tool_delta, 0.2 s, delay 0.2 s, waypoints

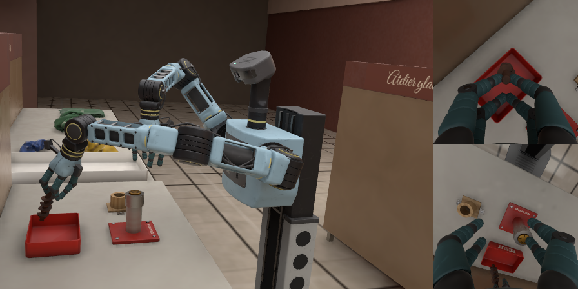R -195 362 1335, -1 100 -1, 67 0 -74, 70, tips 18 -43 131, 19 43 131, -19 43 131, -19 -43 131. L -424 430 1155, -39 90 20, 43 -2 90, 8, tips 18 12 131, 19 -12 131, -19 -4 130, -19 7 130. Base. Camera 580, 2 22 98, 100 -8 0

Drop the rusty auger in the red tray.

R532478487500501499501t500500500i500501500m500500500r500499500 L476499540500510503492t500487495i501521489m500518490r500483491 B500500500
